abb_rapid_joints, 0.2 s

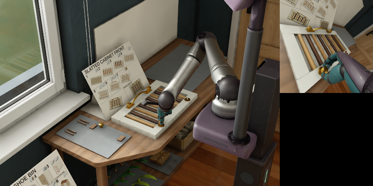R joints 46 81 56 127 53 -87 -33, 419 -41 60, 1 1 -100, 54 -84 0, 18, tips 14 30 125, 24 63 125, 6 63 125, -10 43 56, -22 42 50. Torso joints 745. Base. Camera -480 1453 1382, 47 -69 -55, -83 -56 -1
MoveAbsJ [45.9,80.8,56.1,126.5,52.6,-86.9,-33.3], vmax, fine, tool0;
g_MoveTo 17.8;
Set_thumb [14.2,30.2,124.5];
Set_index [24.0,62.7,125.3];
Set_middle [5.8,63.2,124.9];
Set_ring [-10.3,42.8,55.6];
Set_little [-21.8,42.1,50.4];
Set_torso [744.7];
Set_base [0.0,0.0,0.0];

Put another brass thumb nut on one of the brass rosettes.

MoveAbsJ [40.5,85.7,62.3,114.2,74.5,-99.3,-11.1], vmax, fine, tool0;
g_MoveTo 2.9;
Set_thumb [17.4,43.2,120.8];
Set_index [23.0,57.1,123.7];
Set_middle [5.7,58.9,123.3];
Set_ring [-10.4,43.0,55.3];
Set_little [-21.3,41.7,51.3];
Set_torso [745.7];
Set_base [-0.2,0.0,0.0];
